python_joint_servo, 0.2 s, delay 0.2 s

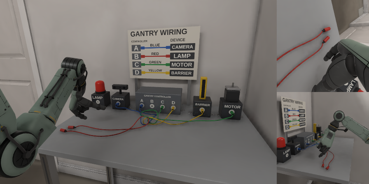R joints -6 6 118 11 -96 -104, 572 61 78, 59 -35 -73, -8 87 -48, 72, tips 20 -8 149, 20 114 150, 8 52 89, -13 48 80. Torso joints 666. Base. Camera -56 -396 398, 90 32 -29, 32 -95 -3
arm.servo_j([-0.107, 0.099, 2.051, 0.199, -1.676, -1.812])
arm.gripper.move(0.072)
arm.move_thumb(0.020, -0.008, 0.149)
arm.move_index(0.020, 0.114, 0.150)
arm.move_middle(0.008, 0.052, 0.089)
arm.move_ring(-0.013, 0.048, 0.080)
torso.move(0.666)
base.move(0.000, 0.000, 0.000)

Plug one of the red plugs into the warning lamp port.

arm.servo_j([-0.151, 0.193, 1.970, 0.171, -1.805, -1.502])
arm.gripper.move(0.051)
arm.move_thumb(0.020, 0.006, 0.149)
arm.move_index(0.020, 0.098, 0.143)
arm.move_middle(0.008, 0.053, 0.089)
